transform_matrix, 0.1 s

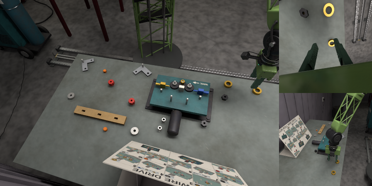R 885 209 945, 0 0 -100, -89 46 0, 49. Base. Camera 1264 -305 1648, -54 3 -84, 20 97 -10
matrix: -0.460 -0.888 -0.004 0.885 -0.888 0.460 -0.002 0.209 0.003 0.002 -1.000 0.945; gripper: 0.049
base: 0.000 0.000 0.000

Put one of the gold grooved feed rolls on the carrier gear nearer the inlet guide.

matrix: -0.459 -0.888 -0.001 0.889 -0.888 0.459 0.004 0.249 -0.003 0.003 -1.000 0.922
base: 0.000 0.000 -0.001
